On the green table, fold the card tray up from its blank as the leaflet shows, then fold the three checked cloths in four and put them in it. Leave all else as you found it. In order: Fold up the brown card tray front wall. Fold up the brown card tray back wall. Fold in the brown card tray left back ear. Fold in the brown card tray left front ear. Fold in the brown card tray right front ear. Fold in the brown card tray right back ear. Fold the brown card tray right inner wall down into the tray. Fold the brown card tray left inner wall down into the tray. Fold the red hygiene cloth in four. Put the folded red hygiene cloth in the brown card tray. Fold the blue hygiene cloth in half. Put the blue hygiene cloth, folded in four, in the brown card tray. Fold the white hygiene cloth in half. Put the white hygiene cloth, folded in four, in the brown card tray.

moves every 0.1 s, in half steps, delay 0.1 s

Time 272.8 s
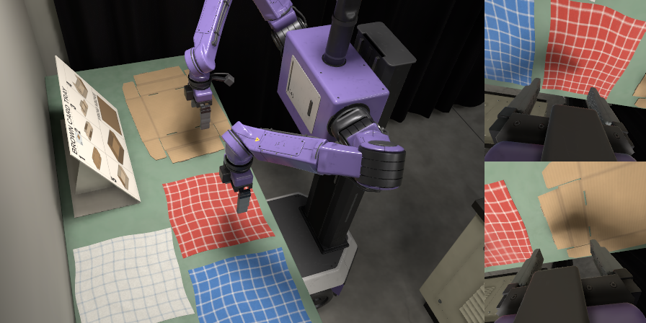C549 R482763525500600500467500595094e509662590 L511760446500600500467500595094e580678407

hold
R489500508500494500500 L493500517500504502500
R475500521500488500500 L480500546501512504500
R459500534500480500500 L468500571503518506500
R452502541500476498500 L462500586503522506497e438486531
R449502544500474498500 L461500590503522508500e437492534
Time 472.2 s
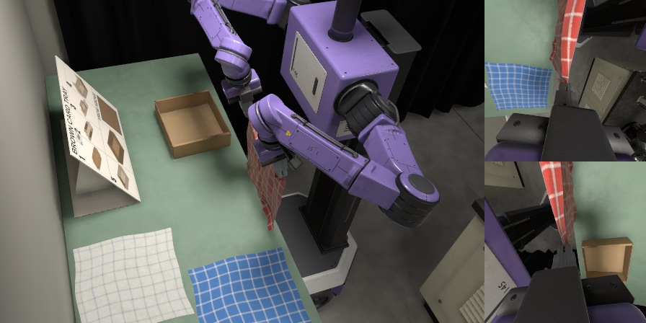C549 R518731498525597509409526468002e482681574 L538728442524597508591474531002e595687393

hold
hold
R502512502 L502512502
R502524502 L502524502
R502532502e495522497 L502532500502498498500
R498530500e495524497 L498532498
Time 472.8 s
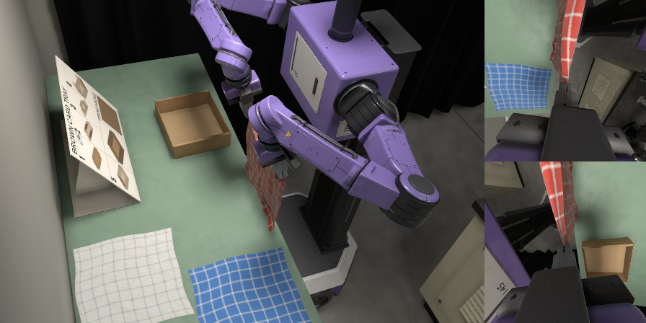C549 R518733498525597509409526468002e482682574 L538730442525597508591474531002e595688393

R489528498e495524497 L489528496
R481526493 L479526494
R470524491 L468524489
R463524488 L461526487
R459526489 L459528485498502502500
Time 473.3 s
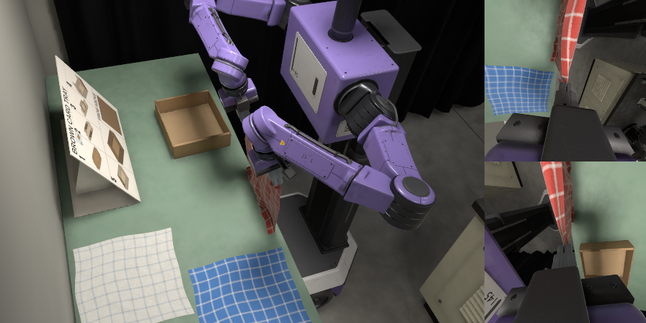C549 R516739497525596509409526468002e481686574 L535736441525596509591473532002e593689393

R459530487500500502500 L459530485
R461532489499500504500e497526494 L459534485499500504500e472508501
R461536489 L459536485499500504500e477512498
R461538489499500504500 L459540487499500506500
R459540487499500506500 L457542485497500507500
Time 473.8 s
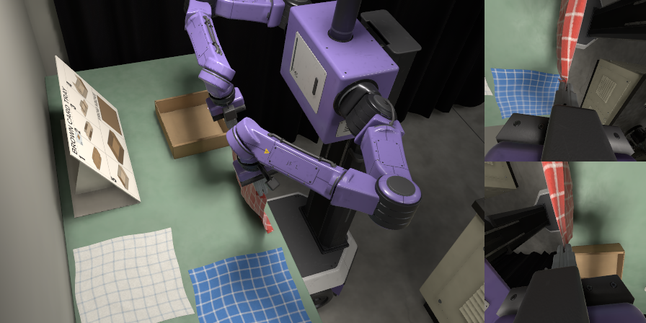C549 R507746494524597508408525468002e480691573 L526743438524597509591474531002e587689393

R459542487499500506500 L457544485497500507500
R457544487497500507500 L457546485497500507500
R457546485e499536494 L454548484
R455548486497500507500 L452548484497500507500
R455548486 L452550484497500507500
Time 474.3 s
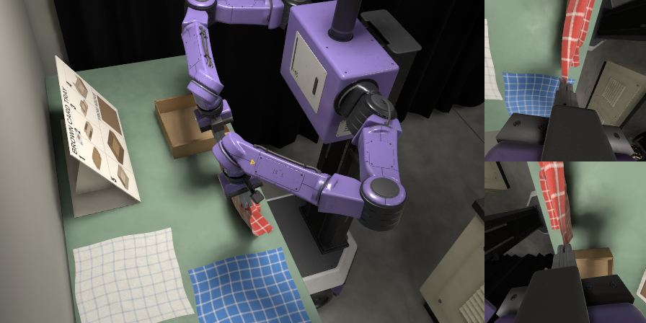C549 R498755491520598507408521468002e480697571 L517753434521598507592478532002e580692394

R455548486497500507500 L452550484497500507500
R455548486497500507500 L452550484497500509500
R455548486497500509500e504532487 L452550484497500509500
R455548486497500509500e504534489 L454550484498500511500e473522507
R457546487498500511500 L454550484498500511500e475524507
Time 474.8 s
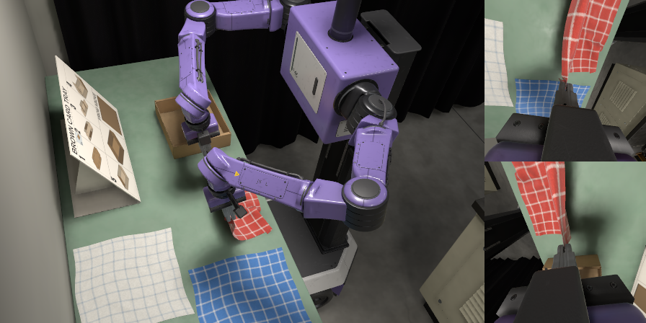C549 R488766488516599506407517468002e480703568 L506764431517598506593482532002e573694395

R457546487496500511500 L457548485496500511500e477528506
R459542487496500511500 L457544485496500511500
R459542487495500509500 L459544485495498509500
R461542489497500509500 L461544487497500509500
R463540488497500509500 L463542486497500509500
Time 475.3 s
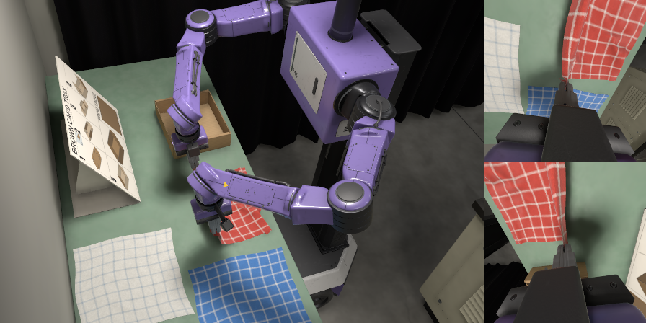C549 R479776485510599504406510468002e481710566 L497775428510599504594489532002e567699396

R465536488497500509500 L463538486497500509500
R468534489497500509500e507522493 L465536488497500509500
R470532491497500509500e506524491 L468532489497500509500
R470530491495500509500 L468530489495500509500
R470528491496500511500 L468528489496500511500
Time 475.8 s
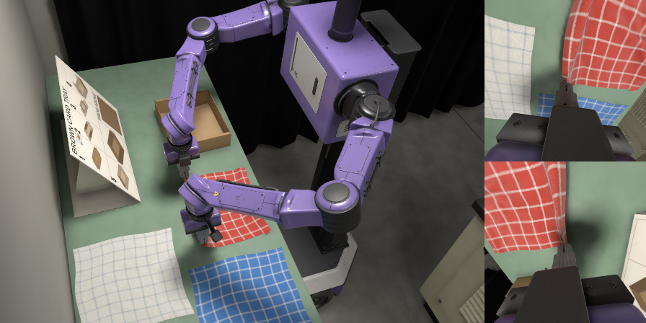C549 R472784482504600502406505467002e483714563 L489783425505600502595495532002e562703398

R470526491496500511500 L470528489496500511500
R472524491496500511500 L472526489496500511500
R472524491496500511500 L472524489496500511500
R474522492496500511500 L474522490496500511500
R483516495 L483516493
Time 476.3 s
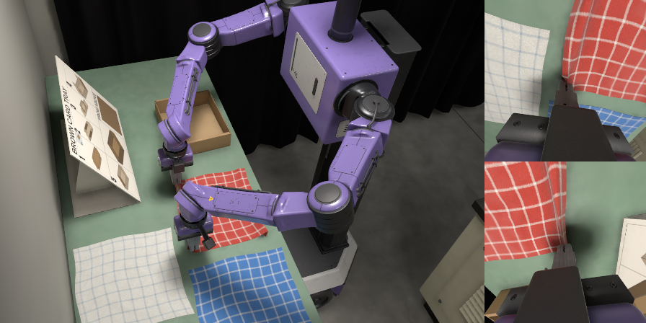C549 R466790480497600499406497467002e484717561 L482789423498600499595503532002e559705400

R491506497499500504500
hold
hold
R496500499500500500512 L496500499500500500512
R489500498500500500528 L491500497500500500528
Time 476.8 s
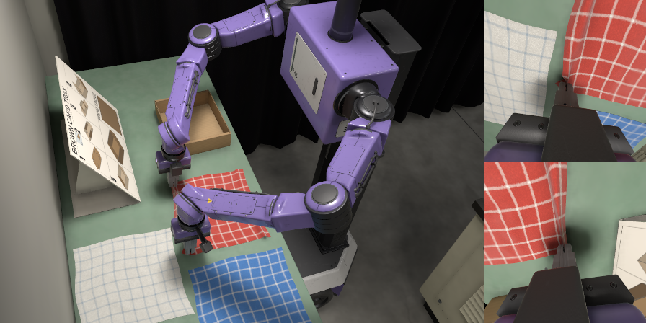C549 R464792479494600498406493467002e484718560 L480791422494600498594506532002e558706401

R485498495 L485498497
R483494493500500500504 L483494495500500500504
R485486495e503500493 L485486495
R489480496 L489480496e500498500
R496482499 L494482499
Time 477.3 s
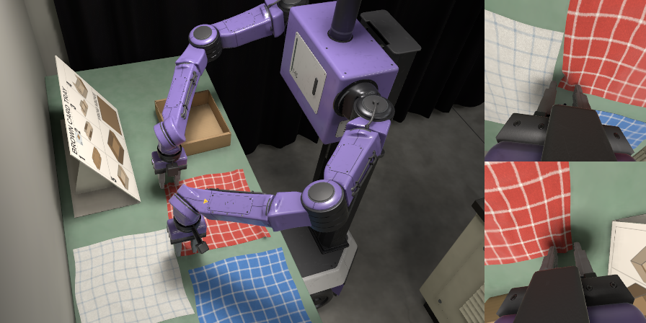C549 R461791478494600498406494467034e485717559 L477791421495600498594506532034e556706402

R498490500 L498490500
hold
hold
hold
R513484504502500498500 L513484504502498498500
R526468508501500494500 L526468510501498494500
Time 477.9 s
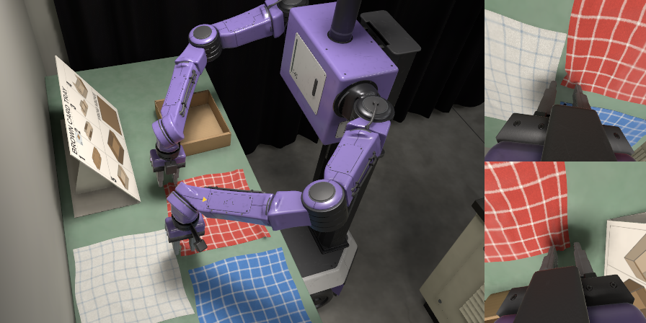C549 R460789478494600498406494467034e484717559 L477788420495600498594506532034e556706401

R541458511503500491500 L541460513503500491500
R547464512502500489500 L550466518503500491500
R558478516 L558480520
R564492517e494494525 L567492523e547496477
R579500521e494498525 L579500525
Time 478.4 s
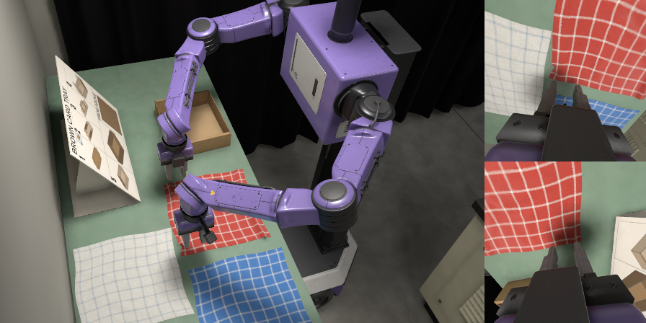C549 R468782480499600499406499467034e482713562 L485782423499600500594501533034e562702399

R588504525e495500527 L592504528
R598506527e494498525 L601506531
R603506531e496500521 L606506534
R603508531e497498517 L603508532
R599510529e498500513 L601510533
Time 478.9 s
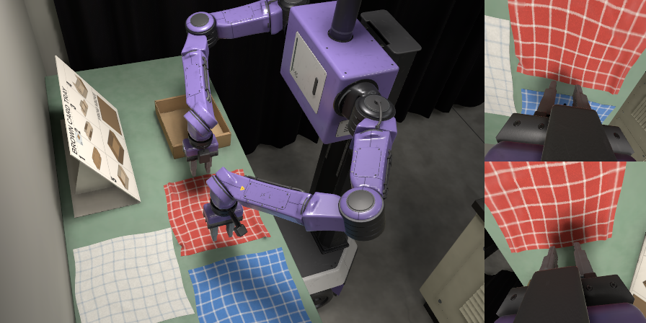C549 R487783486499600499406499467034e481713569 L504783430499600500594501533034e576702394

R588514525e500502502 L593514530
R579520523e502510500 L584516526
R568526518e502512500 L571524522
R560532518e505518493 L562530519
R551534515e505518493 L554534517
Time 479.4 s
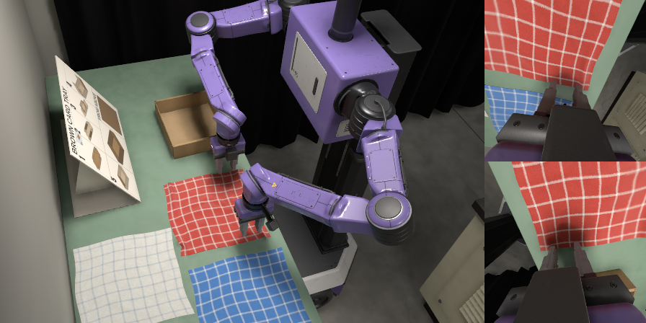C549 R506786491499600499406499467034e481714570 L524786436499600500594501533034e591703392

R543534515e505520495 L546534516
R530522509 L530524511
L515512505
R504502501
hold
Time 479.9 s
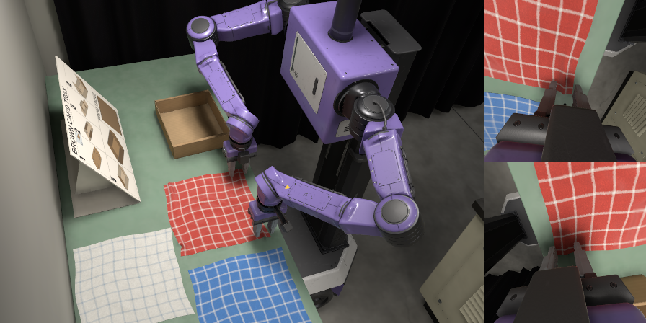C549 R514792494500600500406500467034e482717569 L533792439499600500594501533034e595705392

hold
R500506500 L498504498
R500510500 L495510497
R500514500 L495514497
R500512500 L495512497
R500508500 L498508498
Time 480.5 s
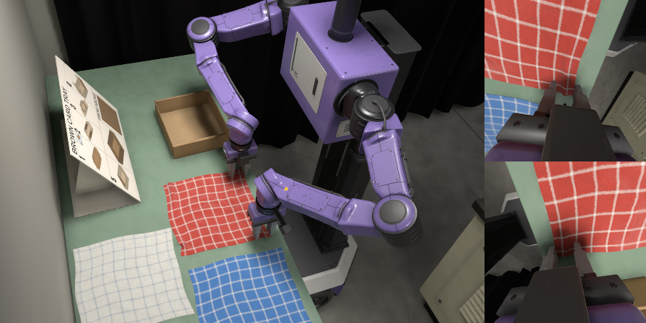C549 R514794494500600500406500467034e482718569 L532794438500600500594500533034e594705392

hold
hold
hold
R500502500 L500502500
R500504500500500500490 L500504500500500500490
R500506500500500500490 L500504500500500500490
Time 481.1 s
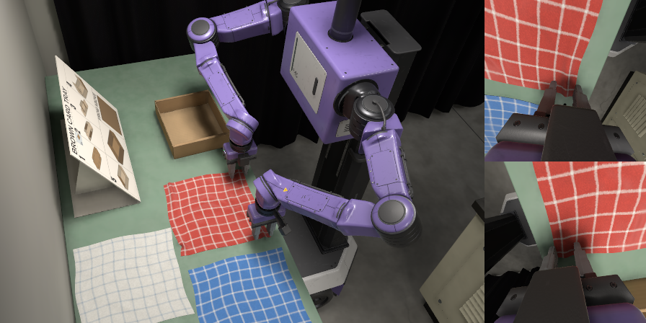C549 R514794494500600500406500467034e482718569 L532794438499600500594501533034e594706392

L500506500
R500506500500500500504 L500506500500500500504
R500506500500500500496 L500506500500500500496
R500504500502500500490 L500506500500500500490
R498506500
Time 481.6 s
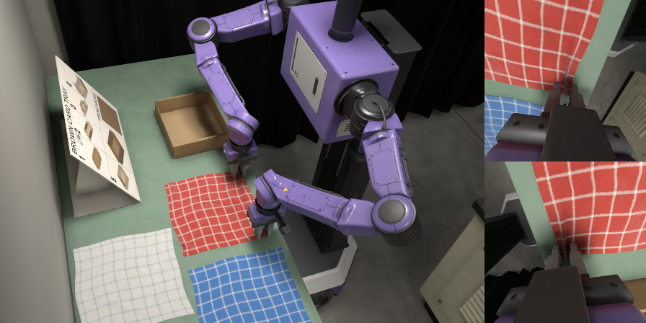C549 R514794494500600499406500467019e482718569 L532794438499600500594501533018e594706392

R498506500500502500504 L500506500500500498504
R498506500500502500496 L500506500500500498496
R498506500500500500490 L500504500500500500490
hold
R498506500500500500503 L500506498502500500503
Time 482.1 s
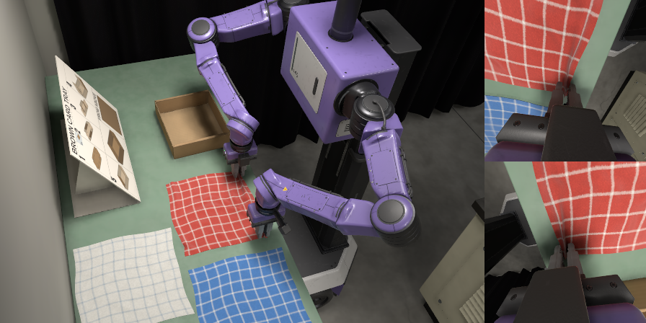C549 R514794494500600500405500467013e482718568 L532794438499600499594501533013e593706392

R498506500500500500497 L500506498502500500497
hold
hold
hold
R498506500500500500495 L500506500500500498495
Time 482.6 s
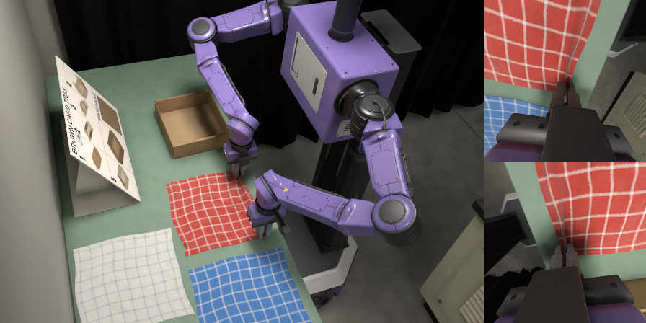C549 R514794494500600500405499467010e482718569 L532794438499600500594501533010e594706392

R498506500500500500495 L500506500500500498495
hold
L500506498500500500500
hold
hold
hold
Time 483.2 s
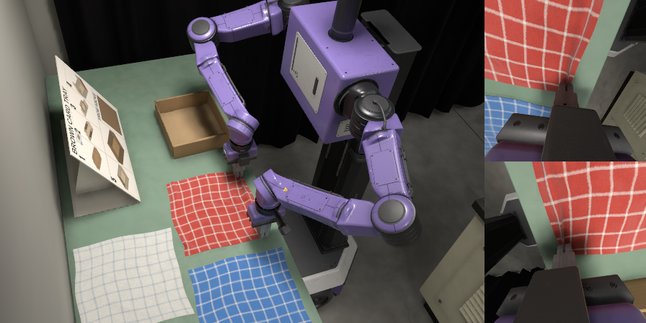C549 R514794494500600499405499467003e482718569 L532794438499600500594501533003e594706392

hold
hold
hold
hold
R498508500
hold
R498506500
hold
hold
L500508500
hold
R498508500 L500506500
hold
R498506500
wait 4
R498508500
hold
R498506500
L500508498
hold
L500506498
R498508500
hold
hold
R498506500
hold
L500508500
hold
R498508500 L500506500
hold
hold
R498506500
hold
L500508498
hold
L500506498
R498508500
hold
hold
R498506500
L500508500
hold
hold
R494496499502500500500 L493498497
R487486498 L487488496
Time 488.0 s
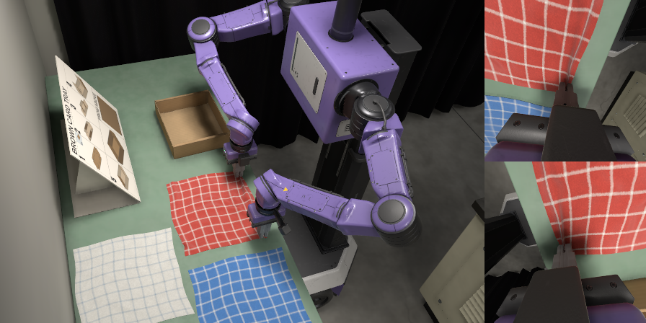C549 R514794494499600499406499467003e482717568 L532794438499600500594501533003e593706392

R481478495 L481478493
R479470494 L479470494
R477468494 L477468494
R474468492500502498500e497484505 L475468494
R470466491e497486505 L470466491
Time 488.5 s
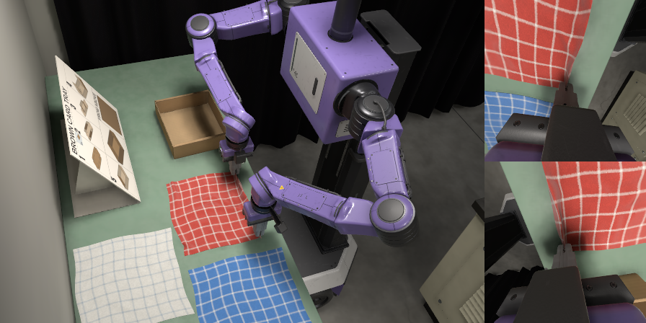C549 R511790493500600500405500467003e481714569 L528790437500600500594500533003e592704392

R466466490e497484505 L466464490
R462464491e496480503 L461464489
R457464489e498480498 L457464487
R453466486e498484500 L453468486
R449472485e499490496 L447472485
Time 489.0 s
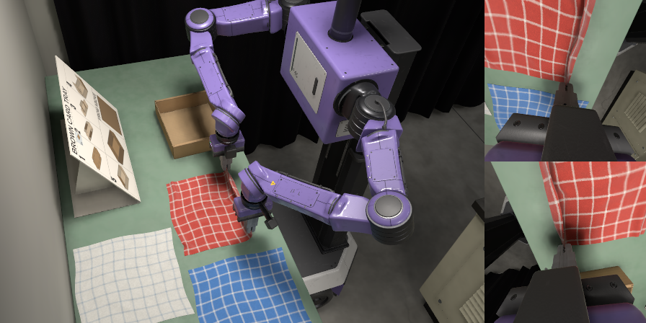C549 R503782491501600500405501468003e480710570 L521782435500600500594500533003e589702392

R444480483e500494498 L442480484
R440490484e501496492 L440490484
R440504484e502506489 L440502482500500500500
R442516484e504516487 L444516483
R447526485e505524485 L447526485
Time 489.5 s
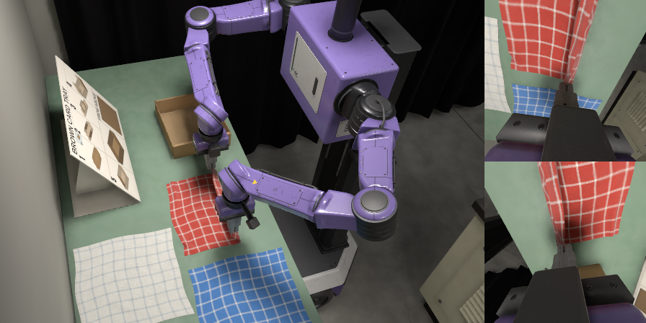C549 R491778487501600500405501468003e480709569 L508778431500600500594500533003e580700393

R451530486 L451532486
R453532488500500502500 L453532486
R457530487 L457530487
R461528489 L461526489
R463524488 L466526490
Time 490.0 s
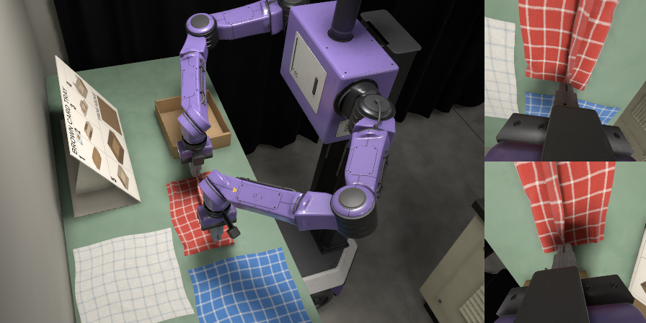C549 R480784484501600501405501468003e482713566 L497784428500600500594500533003e570702396

R466524492 L468524489
R470522491e508520488 L470522491e475516508
R472524493 L472522493e479518510
R475520494500500500537 L475522494500500500537
R483514497 L483514495
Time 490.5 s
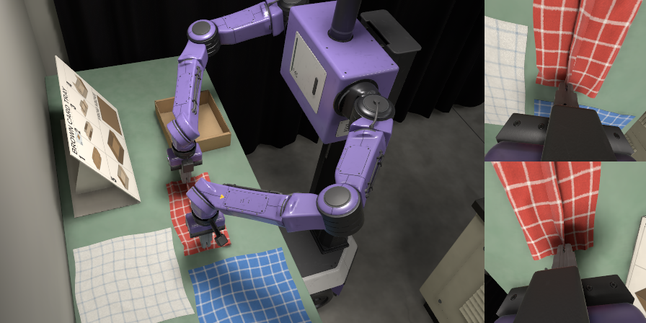C549 R473790482500600501405501468003e483716562 L490790426500600500594500533003e564705398

hold
hold
R500500500
hold
hold
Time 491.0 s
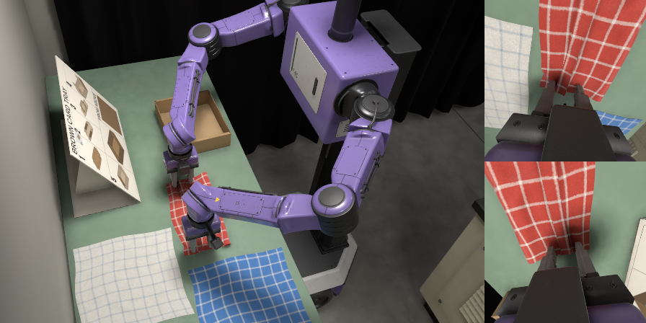C549 R471792481500600501405501468040e484718561 L488792425500600500594500533040e562706399

L498500500
hold
hold
R498508498 L496508499
R493516497 L491514497
R487516496 L485514495
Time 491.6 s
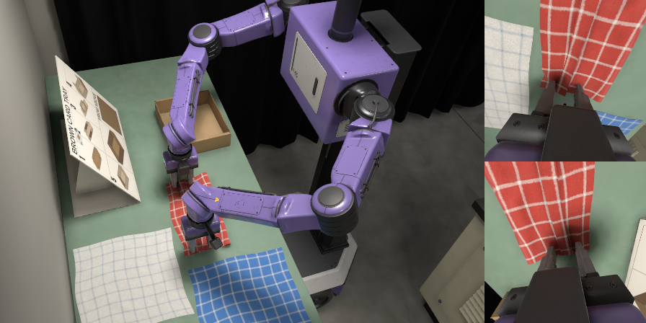C549 R471792481500600501405501468040e484718561 L488792425500600500594500533040e562706399

R485508495 L481506493
R485502497 L483502495
R489498496 L487498496
R489496498 L489496498
R489492496 L489494496
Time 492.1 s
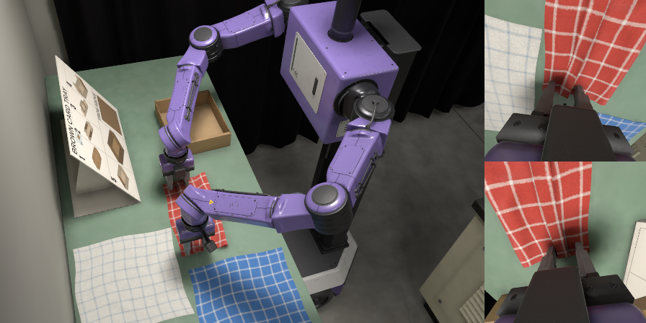C549 R468794480500600501405501468040e485719559 L484794424500600500594500533040e559707400

R487492496 L487492496
R485492495 L485492495
R481494493 L481494493
R476496492 L476496492
R472500491 L472500491
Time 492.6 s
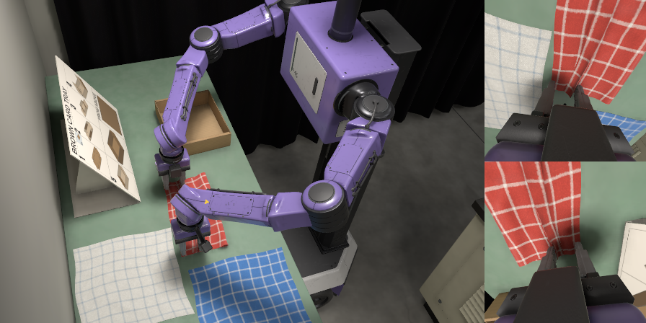C549 R464792479500600501405501468040e485718557 L481792423500600500594500533040e557707401

R468504489e513512479 L470504491
R470504489e513508479 L470504489
R472502491e513508479 L472502493
R479492494e506494487 L479490494
R487482496e501492496 L487482496
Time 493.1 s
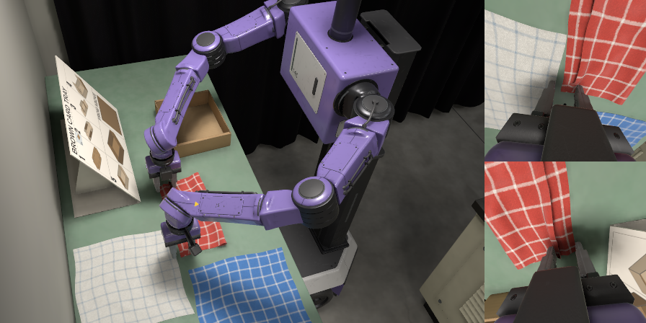C549 R458793477501600501405501468040e487719553 L475793421501600500594499533040e552708404

R494482499 L493482497
hold
hold
hold
hold
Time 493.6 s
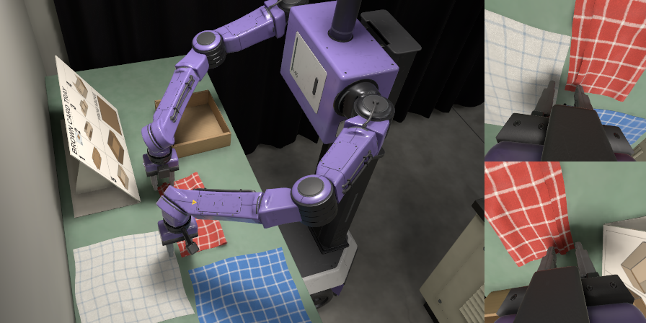C549 R457790476500600501405501468040e487718552 L474790420500600500594500533040e551707405

R507496503498508500500 L496494503500508500500
R513490504498516500500 L493490505500516500500
R519488505498522500500 L490486510500524500500
R521486504500526500500 L490486512500526500500e493504505
R523488504500528500500 L490486512500528500500e493506505
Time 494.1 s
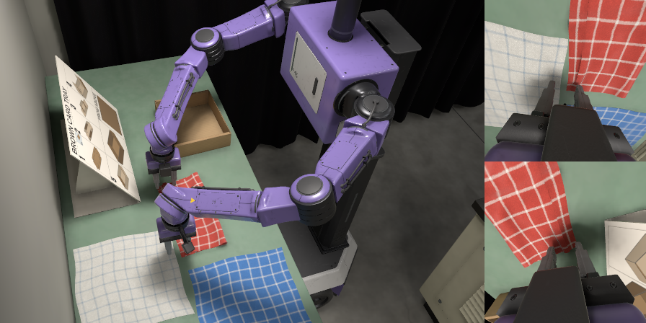C549 R459789477500600500403500477040e486717554 L472789421500600500597500524040e550706405

R525488504500530500500 L490488512500528500500
R529488501500530500500 L488490514500532500500
R529488501500532500500 L487488519502534500497
R531488501498536500500e494494509 L487488521502536500500
R534490498498540500497 L489490520502538500500
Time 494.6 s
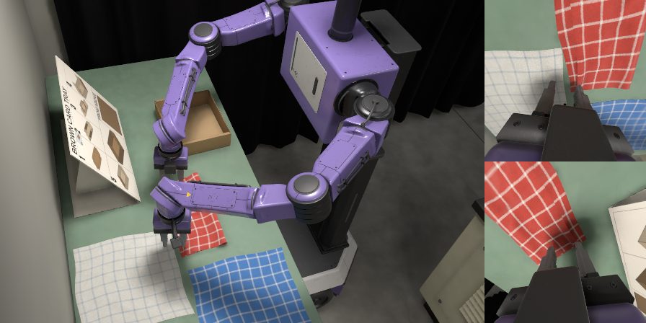C549 R465786477499600500400499500040e484714557 L470786424501600501600499500037e548707407

R536492496498542500500 L490492522500542500500
R535492494500542500500 L490494522500544500500
R537494493500544500500 L488496526502544500500e486510513
R539496491498544500500 L488496526502544500500e486514513
R539498489498546500500 L489498528502546500500
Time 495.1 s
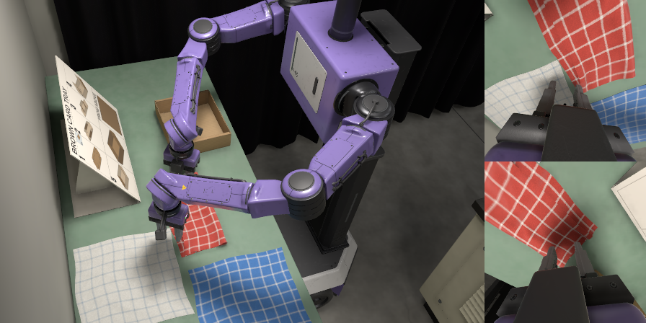C549 R473785476499600499405499532037e484711558 L467784429502600501595499469037e546707409

R536498487498546500500e501494494 L489498530500546500500
R536500485500546500500e504494489 L491502530500546500500
R538502483500544500500e505494485 L493504530502544500500
R537504477498542500500e508494476 L493508530502544500500
R536510473498540500500e510496476 L495510529502542502500
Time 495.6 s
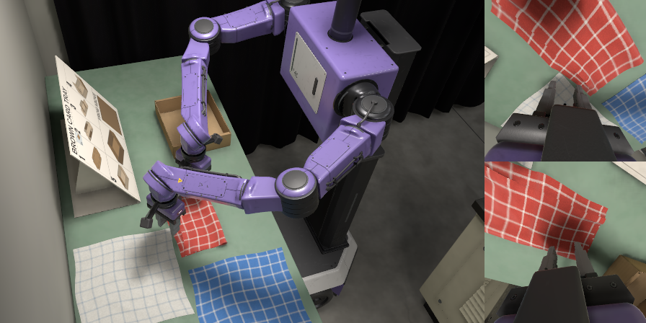C549 R481785473498600499422499562037e484709556 L465785436502600502579499438037e543710412

R536512471498538500500e513502469 L495514531500538502500
R531514470500536500500 L497516531500536500500
R531514468498534500500 L499518529500534500500
R527516471498530500500 L500518524502530500500
R519512480498520500500 L499512516502520500500
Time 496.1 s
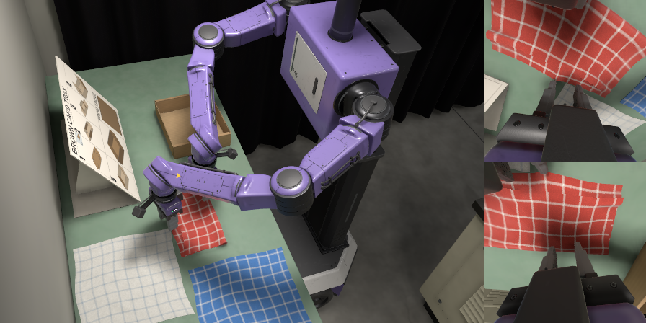C549 R488788467497600499442499581037e487709549 L464788442503600501558500418037e540712415

L499506508
R504500497
L500500502
R500498500500500500500
hold
R500500500
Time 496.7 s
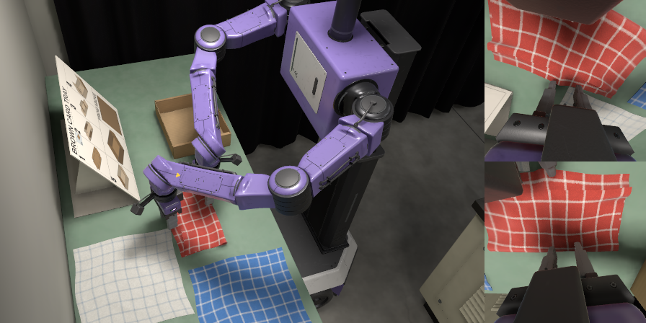C549 R490788465497600498447500585037e488709546 L464789444503600502553500415037e539713416

R503504495500504500500 L501502504500504500500
R512508488500514500500 L500508512500514500500
R519512478500520500500 L501514518500522500500
R524514473500524500500 L502518522500524500500
R518512476500520500500e518512475 L501514518500520500500
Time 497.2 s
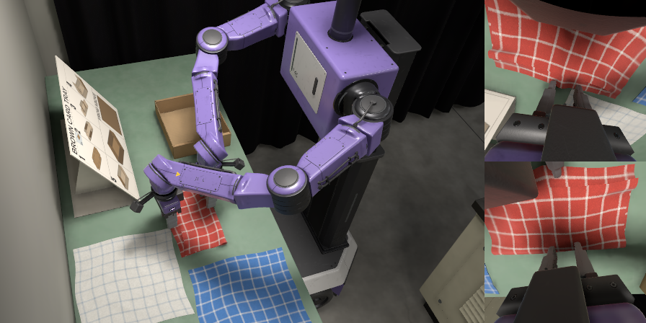C549 R492790463497600499454500589037e490710544 L464791446503600502545500411037e539713417

hold
hold
hold
hold
hold
R500508500 L498506502
